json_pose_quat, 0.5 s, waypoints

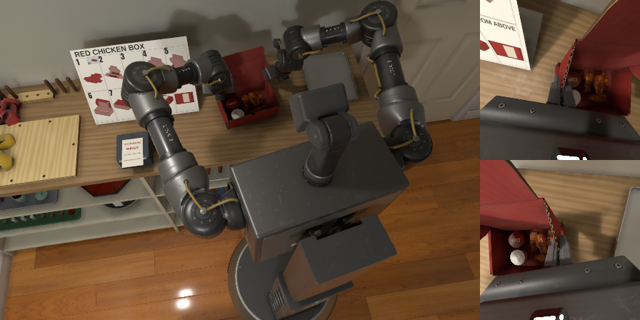R 614 -134 136, 46 8 -88, 17 -99 0, 2. L 615 78 136, 47 -8 -88, -18 -98 0, 2. Base. Camera -205 249 1226, 43 -13 -90, -33 -94 -3
{"right": {"position": [0.614, -0.134, 0.136], "rotation": [0.020, -0.966, -0.083, -0.242], "gripper": 0.002}, "left": {"position": [0.615, 0.078, 0.136], "rotation": [0.022, 0.966, -0.086, 0.245], "gripper": 0.002}, "base": [0.000, 0.000, 0.000]}

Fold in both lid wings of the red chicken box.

{"right": {"position": [0.599, -0.124, 0.126], "rotation": [-0.003, -0.948, 0.006, -0.319], "gripper": 0.000}, "left": {"position": [0.600, 0.068, 0.126], "rotation": [0.002, 0.947, 0.003, 0.320], "gripper": 0.000}}
